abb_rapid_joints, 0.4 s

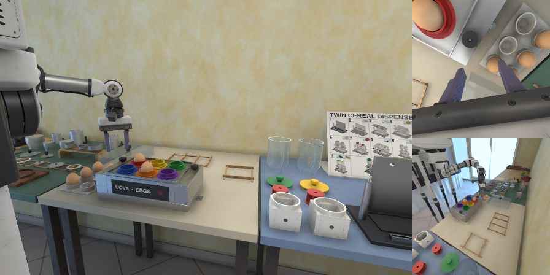R joints -71 101 92 119 81 83 87, 658 83 135, 0 0 -100, -71 70 0, 57. Torso joints 648. Base. Camera -29 -446 370, 94 23 -23, 24 -97 1
MoveAbsJ [-70.9,101.2,91.8,118.8,81.0,82.9,87.5], vmax, fine, tool0;
g_MoveTo 56.6;
Set_torso [647.5];
Set_base [0.0,0.0,0.0];

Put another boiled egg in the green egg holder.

MoveAbsJ [-73.7,98.0,97.0,114.4,85.9,80.5,94.7], vmax, fine, tool0;
Set_base [0.1,0.0,0.0];
